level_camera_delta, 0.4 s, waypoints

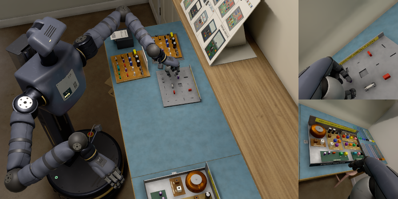R -232 1262 653, 0 100 0, 87 0 -50, 96, tips 15 -12 123, 21 106 124, 4 106 125, -13 107 122, -28 104 102. L 58 1411 1353, -1 100 0, -98 0 -18, 7, tips 15 -31 124, 16 -63 125, 6 -44 74, -10 -41 66, -22 -39 60. Base. Camera 1486, -4 77 64, 100 6 0

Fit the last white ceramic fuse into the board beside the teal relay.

R500500500 L498521472500495500501t500500500i500499500m500500500r500500500l500500500
